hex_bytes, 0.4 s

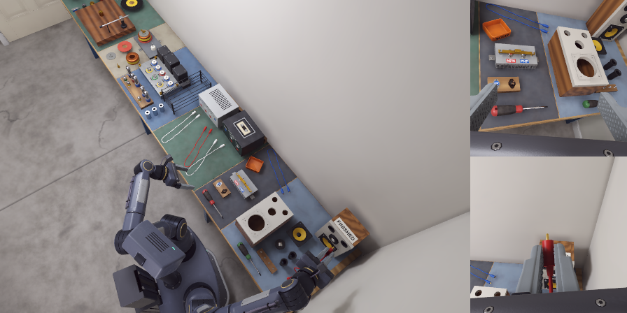R 367 1108 188, 67 42 61, 69 -6 -72, 12. L -162 1391 576, 79 61 8, 33 -31 -89, 110. Base. Camera 1779, 4 89 45, 100 -4 0

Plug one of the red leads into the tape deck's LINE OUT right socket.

BC98736656AFB3C8C8FFF800800800800800800000800800800
